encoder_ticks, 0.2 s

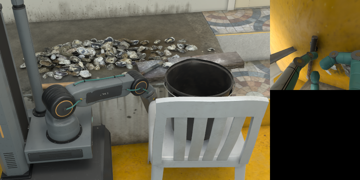R joints -27 92 69 -110 39 -1, 670 160 47, 57 -33 -76, -21 83 -52, 9, tips 0 0 147, 17 10 109, -16 10 108. Torso joints 12. Camera 294 -1275 1526, 6 81 -58, 100 -9 -2
1737,3100,2831,800,2494,2033,9,0,0,147,17,10,109,-16,10,108,12

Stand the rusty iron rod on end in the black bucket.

1738,3118,2807,795,2528,1885,9,0,0,147,17,10,109,-16,9,108,12
